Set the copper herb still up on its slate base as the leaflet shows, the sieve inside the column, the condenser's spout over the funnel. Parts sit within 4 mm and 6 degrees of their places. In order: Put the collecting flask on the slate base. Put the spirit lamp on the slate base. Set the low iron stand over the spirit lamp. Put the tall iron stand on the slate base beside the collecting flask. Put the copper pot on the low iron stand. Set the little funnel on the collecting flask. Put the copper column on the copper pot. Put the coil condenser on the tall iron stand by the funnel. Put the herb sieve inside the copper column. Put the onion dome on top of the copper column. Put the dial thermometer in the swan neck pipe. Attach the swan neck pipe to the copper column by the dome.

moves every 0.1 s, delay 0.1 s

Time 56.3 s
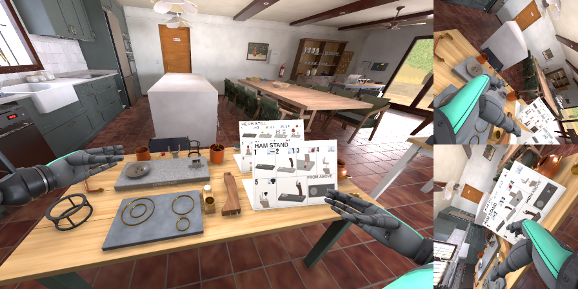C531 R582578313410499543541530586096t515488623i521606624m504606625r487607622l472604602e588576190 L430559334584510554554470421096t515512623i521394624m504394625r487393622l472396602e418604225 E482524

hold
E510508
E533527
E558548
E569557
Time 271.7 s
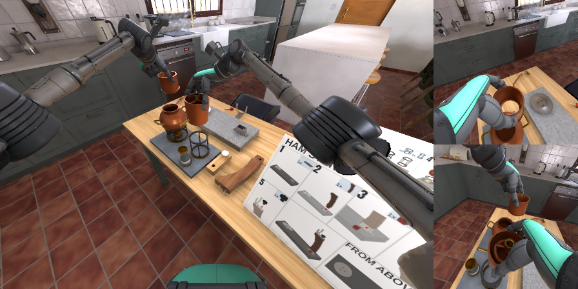C546 R477567377462587470432495573088t514493624i520595626m504598626r487595623l472593608e547541301 L443556409536587534569499428068t515493625i523410625m506410625r490457556l478459551e415533297 E500538

B485484516
B493493507
hold
hold
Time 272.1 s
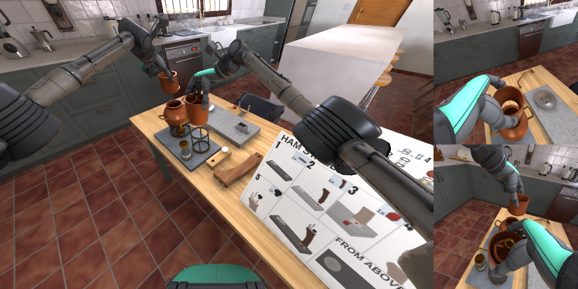C545 R477567377462588471432495573088t514493624i520595626m504598626r487595623l472593608e547541300 L443556409536587534569499428068t515493625i523410625m506410625r490457556l478459551e415533296 E500538

hold
hold
hold
hold
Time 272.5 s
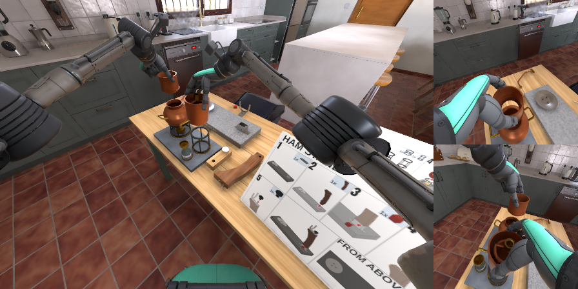C546 R477568377462587470432495573088t514493624i520595626m504598626r487595623l472593608e548540300 L443557408536587533569499428068t515493625i523410625m506410625r490457556l478459551e416532295 E500538

hold
hold
hold
L501499498
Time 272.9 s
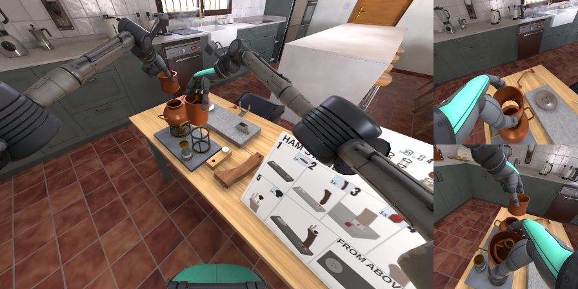C546 R477568377462587470432495573088t514493624i520595626m504598626r487595623l472593608e548540299 L443557408536587533569499428068t515493625i523410625m506410625r490457556l478459551e416532294 E500538

L502507496
L503517494
L502523494
L502522496499500500500
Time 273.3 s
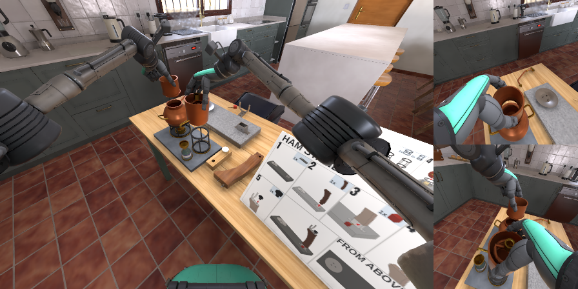C546 R477568377462587470432495573088t514493624i520595626m504598626r487595623l472593608e548540300 L444562407536587534569499428068t515493625i523410625m506410625r490457556l478459551e415535294 E500538

L501519497
Ri500480501m501481500r500495500 L501514498
L500507499
hold
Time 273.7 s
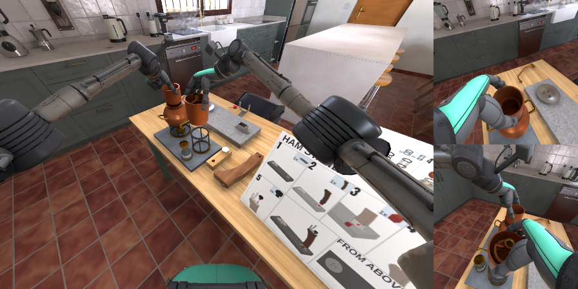C546 R477568377462587470432495573088t514493624i521595626m504598626r487595623l472593608e548540299 L444570407536588533569499428068t515493625i523410625m506410625r490457556l478459551e414539293 E500538

hold
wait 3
L501498498
hold
hold
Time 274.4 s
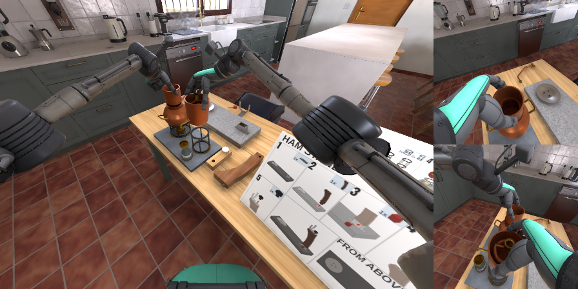C546 R477568377462587470432495573088t514493624i521595626m505598626r487595622l472593608e548540299 L444570407536588533569499428068t515493625i523410625m506410625r490457556l478459551e414539293 E500538

L500498499
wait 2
L499500500
L499502500
L499502500
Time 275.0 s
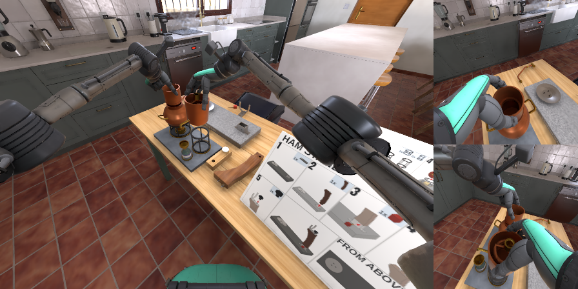C546 R477568377462587470432495573088t514493624i521595626m505598626r487595622l472593608e548540300 L444570407536588533569499428068t515493625i523410625m506410625r490457556l478459551e414539293 E500538

L499502499
L500502499
L500502499
L500501499
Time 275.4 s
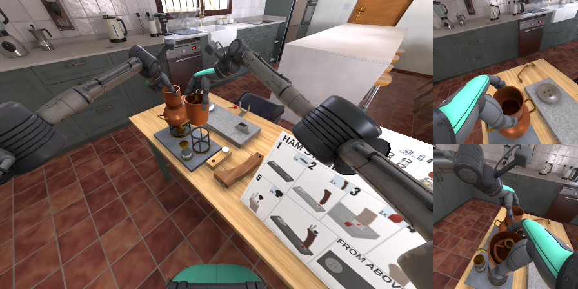C546 R477568377462587470432495573088t514493624i521595626m505598626r487595622l472593608e548540299 L444572407536588533569498428068t515493625i523410625m506410625r490457556l478459551e414540293 E500538

L500502499
L500503499
L500503499
L500503499
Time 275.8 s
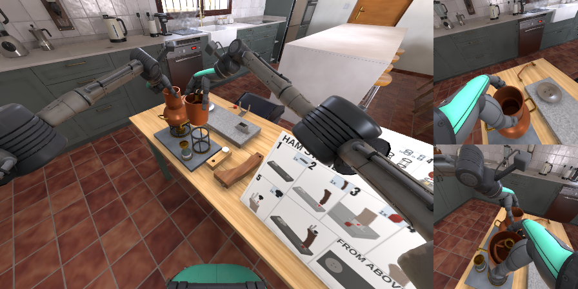C546 R477568377462587470432495573088t514493624i521595626m505598626r487595622l472593608e548540299 L444574407536588533569499428068t515493625i523410625m506410625r490457556l478459551e414540293 E500538

L500502499
L500498499
hold
hold
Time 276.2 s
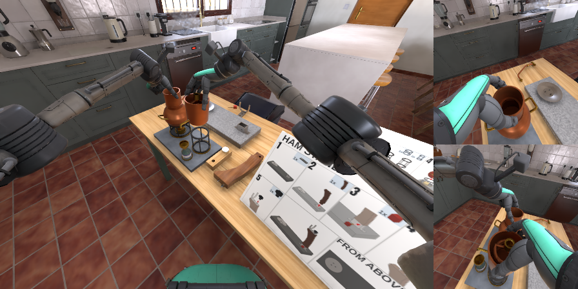C546 R477568377462587470432495573088t514493624i521595626m505598626r487595622l472593608e548540300 L444574407536588533569499428068t516493625i524410625m506410625r490457556l478459551e414541293 E500538

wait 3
Rt501538502i499480501m500481499r501494501 L501499499t501475497i499513500m500511499
Lt500490500i500505501m500504500
Lt500501500i500499500m500499500
Lt500501500i500499500m500499500
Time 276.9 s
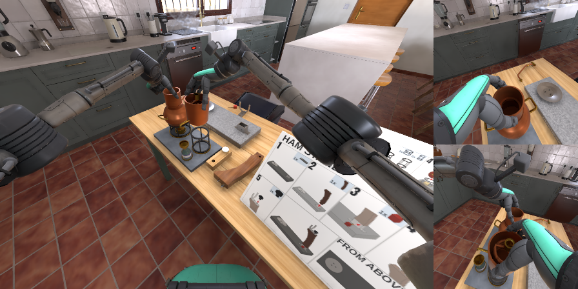C546 R477568377462587470432495573088t515493624i521595626m504598626r487594623l472593608e548540300 L444574407536588533569499428069t515493625i524409625m506410625r490457556l478459551e414541293 E500538

Rm500481499r501496500 Lt500501500i500498500m500498500
Lt500502500i500498500m500498500
Lt500506500i500496500m500495500r500501501l500500501
Lt500511500i500491500m500490500r500502504l500500503
Lt500511499i499494500l500501503
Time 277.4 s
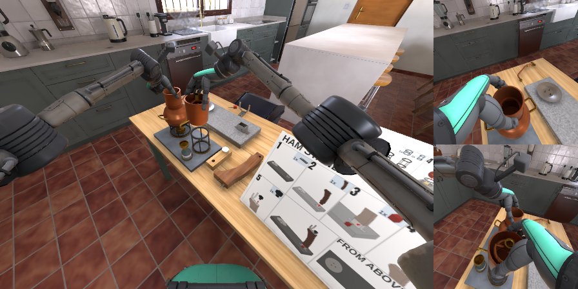C546 R477568377462587470432495573088t515493624i520595626m504598626r488595623l472593608e548540300 L444574407536588533569499428077t515498625i524406625m506406625r490457556l478459551e414541293 E500538

Lt500506500i500496500m500496500r500501507l501502505
L500498499l501501503
L500490499l500500503
L500481499r500500502l500500502
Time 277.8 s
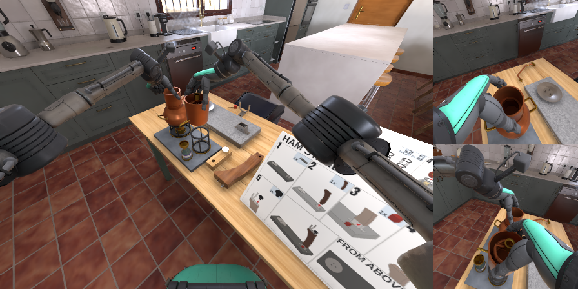C546 R477568377462587470432495573088t515493624i520595626m504598626r488595623l472593608e548540300 L444574407536588533569499428094t515508624i524399625m506399625r490459563l478460556e414541293 E500538

L500478500r500500502
L500481500l501500501
L500489499l501500501
L500495499
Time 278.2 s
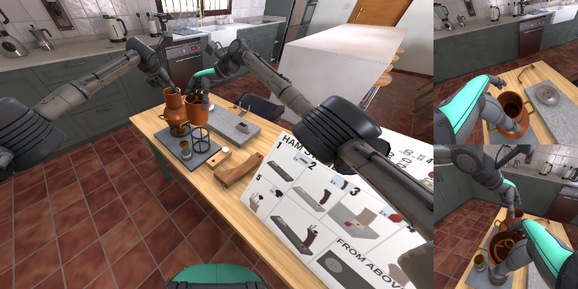C546 R477567377462587470432495573088t515493624i520595626m504598626r488595623l472593608e548540300 L444566407536587533569499428094t515508624i524398625m506399625r490459565l478460558e414538294 E500538

Lr500501501
Ll500501501
R500499499
R500506496500500499500
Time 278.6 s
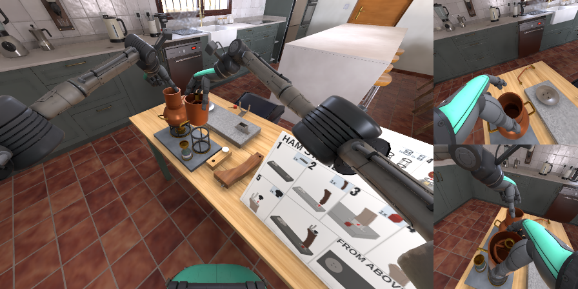C546 R477568377462587470432495573088t515493624i520595626m504598626r488595623l472593608e548540300 L444565407536588533569498428094t515508624i524398625m506399625r490460566l479461559e414537294 E500538

R500515494501500498500
R500520494501501498500
R499521495
R500518497501500499500
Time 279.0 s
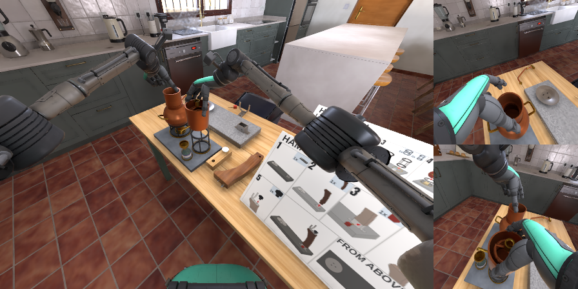C546 R477575375463589471433496574088t515493624i520595626m504598626r488595623l472593608e551545299 L444565407536588533569498428094t515508624i524398625m506399625r490460567l478461560e414537294 E500538

R500513498501500498500
R500507499
hold
hold
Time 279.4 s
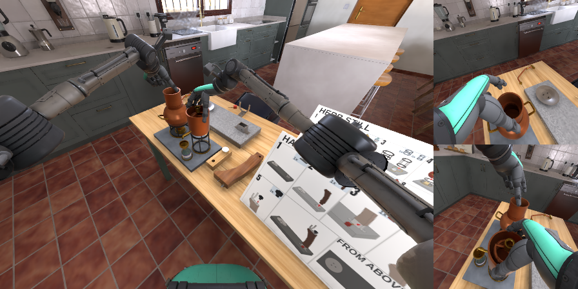C546 R477580375465589472433497574088t515493624i520595626m504598626r488595623l472593608e552549298 L444565407536588533569499428094t515508624i524398625m506399625r490460567l478461560e414537294 E500538

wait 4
R500497499
hold
hold
hold
R500499500
R500501500
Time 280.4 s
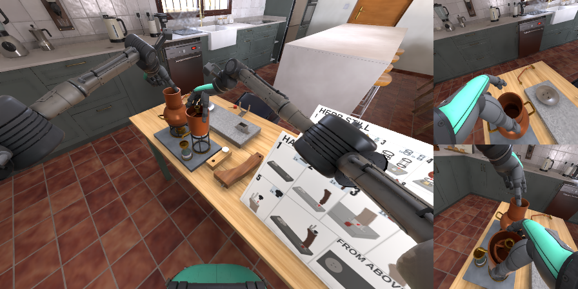C546 R477580374465589472433497574088t515493624i520595626m504598626r488595623l472593608e552548298 L444565407536588533569499428094t515508624i524398625m506399625r490460567l478461560e414537294 E500538

R500502500
R500502499
R500502499
R501502499
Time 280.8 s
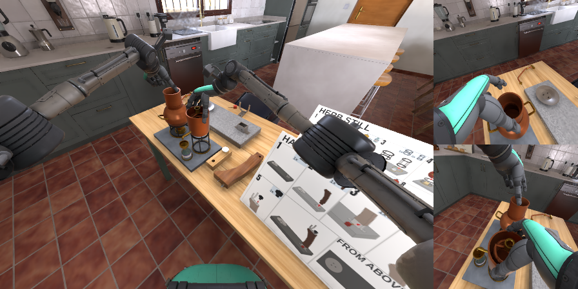C546 R477581375465589472433497574088t515493624i520595626m504598626r488595623l472593608e551549298 L444565407536588533569499428094t515508624i524398625m506399625r490460567l478461560e414537294 E500538

R501502499
R500502500
R500502500
R500502499
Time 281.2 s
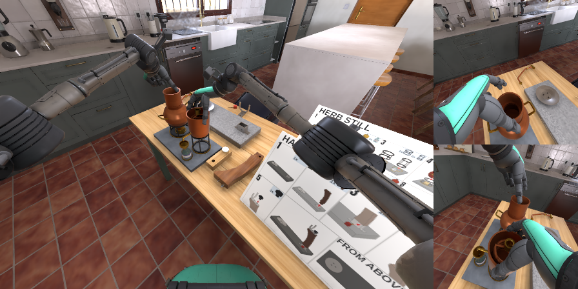C546 R477583375465589472433497574088t515493624i520595626m504598626r488595623l472593608e551550298 L444565407536588533569499428094t515508624i524398625m506399625r490460567l478461560e414537294 E500538

R500502499
R500501499t500538502m501481499r500495501
R500500499
hold
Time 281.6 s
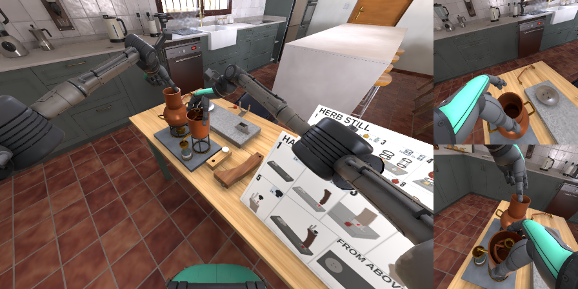C546 R477584375465589472433497574088t515493624i521595626m504598626r487595623l472593608e551550298 L444565407536588533569499428094t515508624i524398625m506399625r490460567l478461560e414537294 E500538

hold
hold
R500501499
R500502499
R500498500500500500500
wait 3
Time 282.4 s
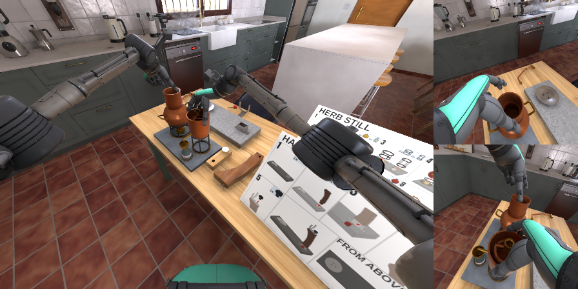C546 R477584375465590473433496574088t515493624i521595626m504598626r487595623l472593608e551550298 L444565407536588533569498428094t515508624i524398625m506399625r490460567l478461560e414537294 E500538

hold
R500499499
R500500499t499528503i500485501m500486500r501497500
Rt500509502i500495501m500495500r500499500
Rt500499500i500501500m500501500r500501500
Rt500499499i500501500m500501500r500501500l500502500
Rt500499499i500501500m500502500r500502500l500503499
Rt500498499i500501501r500503500l500503499
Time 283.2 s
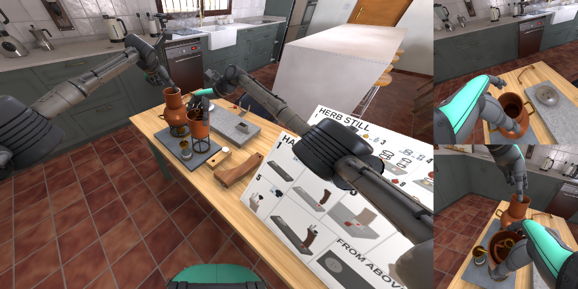C546 R477584375465590473433496574094t515490624i521598626m504600626r487596623l472594607e551550298 L444565407536587533569499428094t515508624i524398625m506399625r490460567l478461560e414537294 E500538

Rt499493496i500505499m500507499r500508500l500505498
Rt500491495i500513495m500510497r500513497l500508496
Rt500494497i500515493l500508496
Ri500517492m500505498r500507497l501507496
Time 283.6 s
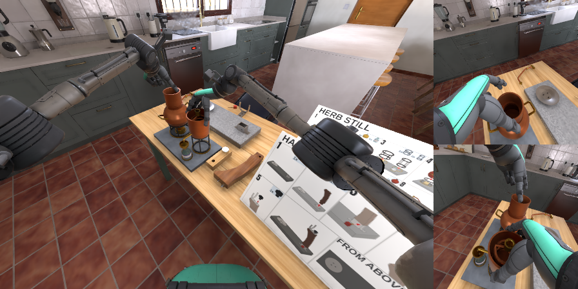C546 R477584375465589473433496574096t514485620i521602625m504606625r487604622l472599605e551551298 L444565407536587533569499428094t515508624i524398625m506399625r490460567l478461560e414537294 E500538

R500497500t500501501i500508496
R500485500i500502499l500504497
R500472500l499504497
R500469499t501500500i500501499
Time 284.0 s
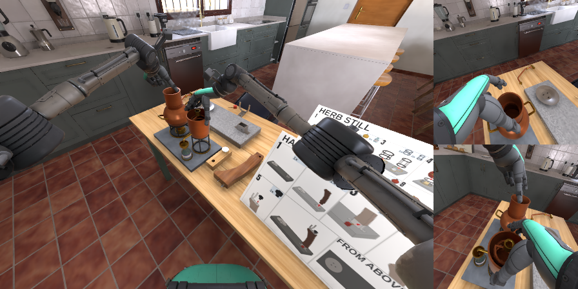C546 R477582375465589472433496574096t515483620i521612622m504611623r487611619l473606601e551550298 L444565407536588533569499428094t515508624i524398625m506399625r490460567l478461560e414537294 E500538

R500475499i500501499l499502498
R500486500
hold
R500499500l500502498
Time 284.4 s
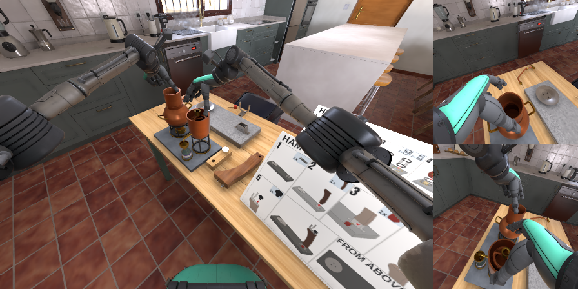C546 R477572375465590473433496574096t515483620i521608623m504611623r487611619l473605602e551545299 L444565407536587533569499428094t515508624i524398625m506399625r490460567l478461560e414537294 E500538

Rl499504497
hold
Lt500501500i499499500m500506500
Rl500502498 Lt500502499i496498499m499525494
Lt500503499i493497499m499548475
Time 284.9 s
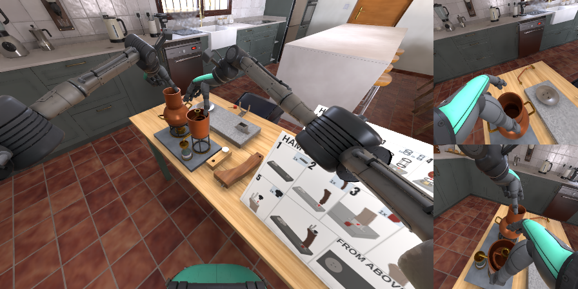C546 R477571375465589473433496574096t515483620i521608623m504611623r487611619l472606601e551545299 L444565407536587533569499428094t515508624i524398625m506400625r490460567l478461560e414537294 E500538

Lt500503499i493497499m500549455
Rl499504497 Li495498499m501530461
Lm501510478
Lm501502493
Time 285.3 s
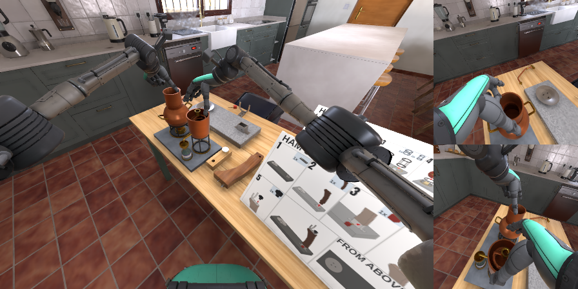C546 R477571375465589473433496574096t515483620i521608623m504611623r487611619l473605602e551545299 L444565407536587533569499428071t515511623i516395624m505455585r490460567l478461560e414537294 E500538

Lt500501500m500500494
Rl499502499
Lm500500497
hold
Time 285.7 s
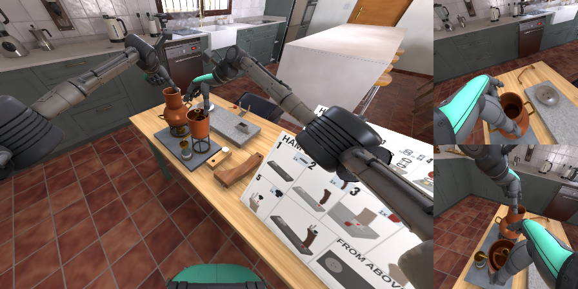C546 R477571375465589473433496574096t515483620i521608623m504611623r487611619l473606601e551545299 L444565407536587533569499428071t515513623i515397624m506456575r490460567l478461560e414537294 E500538

Rt500500501m500492501r500498500l500502499
Rt500502501i498501499m500463495r500475501l501492504
Rt500504502i496499500m501441475r501444487l503460506
Rt500504502i495498500m502446460r503435457l506435483
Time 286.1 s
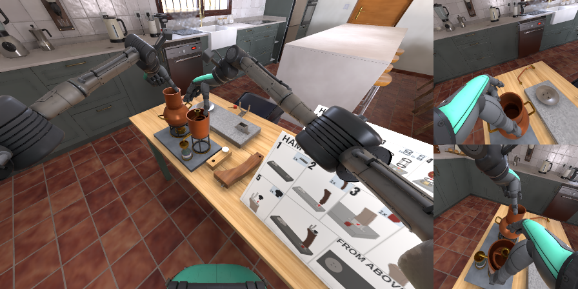C546 R477571375465589473433496574096t515483621i520607624m504598624r487605620l472606601e551545299 L444565407536587533569499428071t515512623i515397624m506456574r490460567l478461560e414537294 E500538

Rt500503502i498500500m499470459r503456451l506445459
Rm500490478l503473457
Ri499504499m501497490l501497476
Rm501499495r500500497l500500491
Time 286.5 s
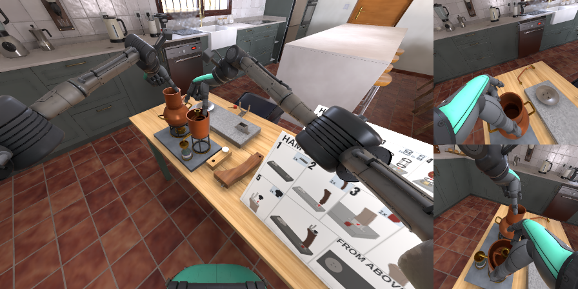C546 R477571375465589473433496574072t515487623i517604624m505545579r490540573l478539570e551545299 L444565407536587533569499428071t515512623i515397624m506456574r490460567l478461560e414537294 E500538

R502499501499501500500t500503501i499498501r500501495l500500495 L500497500
R511497507499506500500t500505501i499495501 L500487500
R520495514500512500500t500513503i500488503m500500497l501500497 L500477500
R528494519500516501500t499503501i499498501m499500500l501500500 L501475499
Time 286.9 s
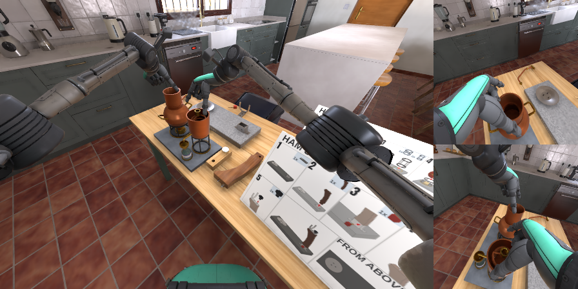C546 R478571376464589473435497576068t516490624i516602625m506544574r490540567l478539560e552545299 L444563407536588533569498428071t515512623i515397624m506456574r490460567l478461560e415537294 E500538

R531494521500518501500t500507501i500493501m500500499r500500499l500500499 L501480499
R532494521500519500500t500515502i500485502m500500498r500500497l500501498 L500489500
R532493520500519500500t500501499i500498499m500500501r500500499l500500501
R533492518500519501500t500498498r500500501l500500501e522496498
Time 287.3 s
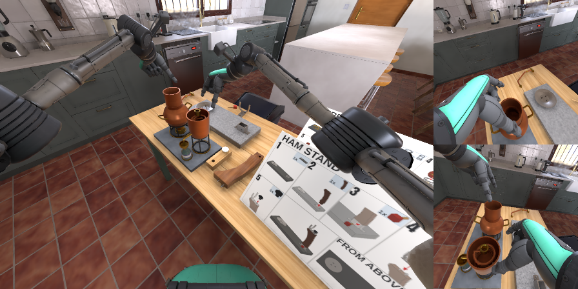C546 R491569385458589483457497590051t515501626i515591627m506544573r490540565l479539558e560545299 L444555407536587533569498428071t515512623i515397624m506456574r490460567l478461560e415533295 E500538

R535492517499520501500i500507498m500500502
R536492515499520500500t500501499i500500499
R536493513500519500500t500506501i500493501r500500499
R536493511500519500500t500521500i501479500m500500497r500500497l500500498
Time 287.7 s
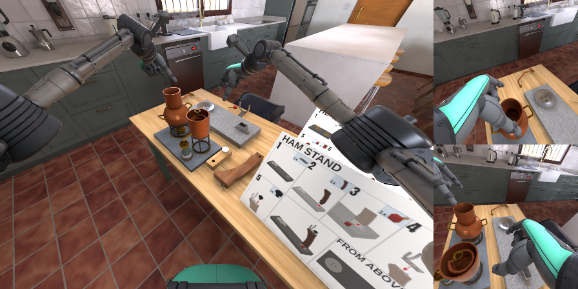C546 R505565393453588495485498599053t515500624i515593626m506544574r490540566l478539560e569544298 L444555407536587533569498428071t515512623i515397624m506456574r490460567l478461560e415533295 E500538

R537493509500519500500t500505500i500497500m500500501r499500500l501500500
R538492507499519500500t500501499i500501499m500500501r500500501
R538492505499519501500t499498499i499503499l500500501
R538492504500519501500t500501500
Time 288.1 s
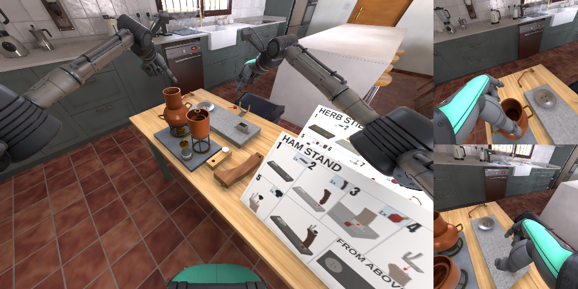C546 R521562398453588508513498599039t515510625i515584626m506543574r490540565l479539559e577543295 L444555407536587533569498428071t515512623i515397624m506456574r490460567l478461560e416533294 E500538

R538492502500519500500t500502500i500498500e518494493
R537492499499519500500t500502500i500499500
R537492497499519500500t500510499i501490499m500500498r500500499l501500499
R537494496499519500500t500502500i500497500m500500499r499500500l501500500
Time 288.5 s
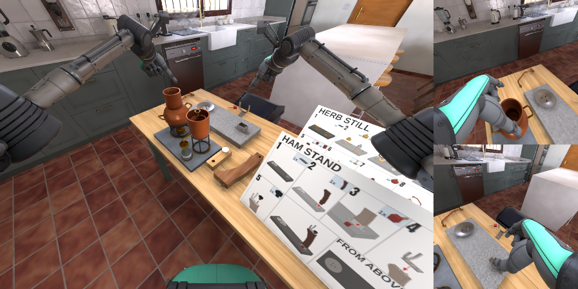C546 R537559399456588520540499592037t515511624i515582625m506544574r490540566l478539559e585542293 L444555407536587533569498428071t515512623i515397624m506456574r490460567l478461560e415533295 E500538

R537493495500519500500t500504500i500495500m500500501r500500501
R535493494500517500500t500505500i500494500m500500501r500501500
R531494493499515500500t501518497i502482497m500500498r500500497l500500498
R525495494499513500500t500500501i500499500m501500500r499500500l500500501
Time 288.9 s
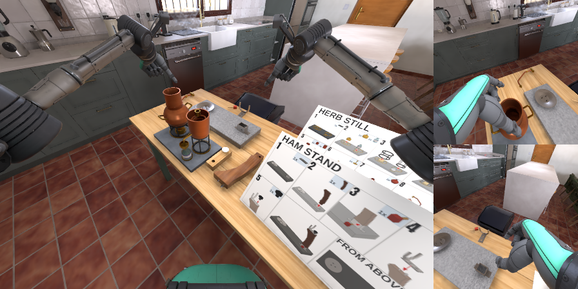C546 R553556398463587531563499577027t515517624i515575625m506544574r490540566l479539559e591541289 L444555407536587533569498428071t515512623i515397624m506456574r490460567l478461560e416533295 E500538

R517496496500510500500t499496501i499506501m500500501r500500501l500500501
R509498498t499492501l500500501
Rt500497500e502496500
R500499500499500500500
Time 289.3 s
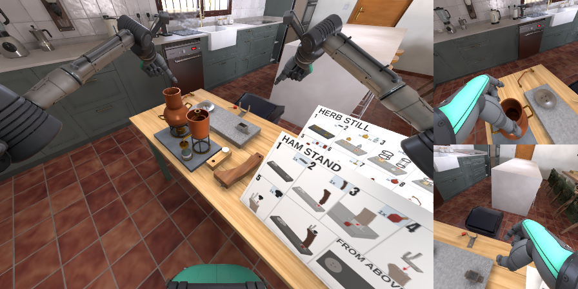C546 R561555396467587536574500567025t515519625i515575625m506543574r490540566l479539560e593541288 L444555407536587533569498428071t515512623i515397624m506456574r490460567l478461560e416533295 E500538

hold
hold
R500500499
hold
L500500500
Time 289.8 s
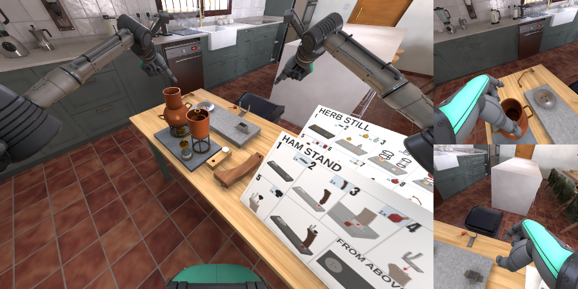C546 R561555396467588535574501567026t515518624i515576626m506544575r490541566l479539560e593539288 L444555407536587533569498428071t515512623i515397624m506456574r490460567l478461560e415533295 E500538

hold
L500500500
L500500500
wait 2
B498499500
B492495500
B485490500
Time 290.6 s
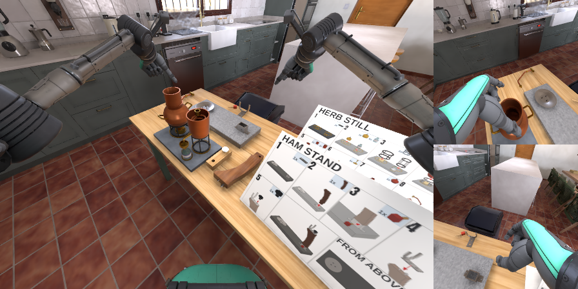C546 R561555396467588535574501567026t515518624i515576626m506544575r490541566l479539560e593539288 L444556407536588532569498428071t515512623i515397624m506456574r490460567l478461560e416533294 E500538

B478485500
B470481500
B464477500
B459473500
